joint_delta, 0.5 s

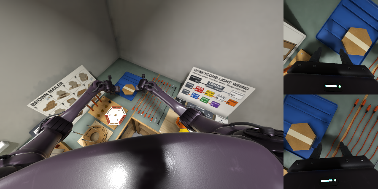R joints 28 11 -41 67 -19 -62 63, 607 -83 77, 42 -4 -91, -9 -100 0, 59. L joints 37 24 -49 63 -39 -45 74, 628 159 76, 41 -4 -91, -9 -100 0, 60. Torso joints 912. Base. Head -8 58. Camera 126 -9 788, 52 -7 -85, -14 -99 0

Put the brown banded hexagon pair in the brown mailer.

R590428483318542567471500 L579421485305550575411510 B500500500
